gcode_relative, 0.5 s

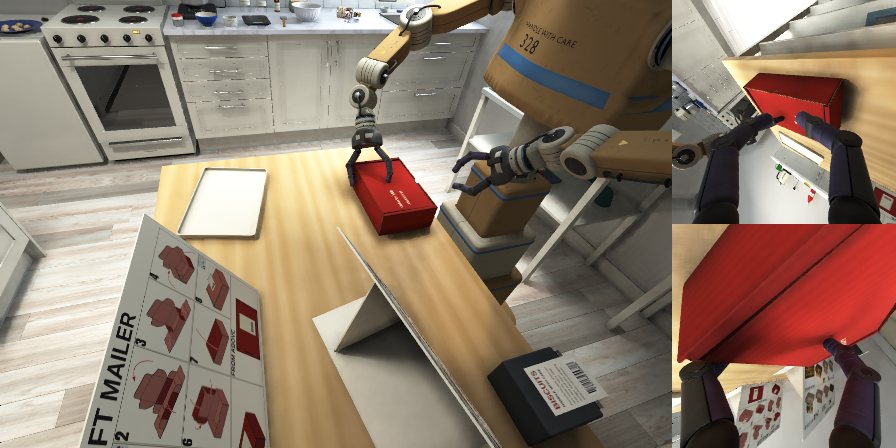R 488 -41 905, 4 65 -76, -78 50 39, 93, tips 0 -55 146, 0 55 147. L 308 101 993, 36 -62 -69, 26 78 -57, 27, tips 0 22 147, 0 -21 147. Base. Camera 828 656 1465, -24 -67 -70, -96 27 6

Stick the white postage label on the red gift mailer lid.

T1 G91 G1 X11.5 Y-29.5 Z74.4 A0.0 B0.0 C0.0 S91.9
T1 M100 (index) 0.0 2.2 -1.0
T2 G91 G1 X0.0 Y0.5 Z0.6 A0.0 B0.0 C0.0 S27.1
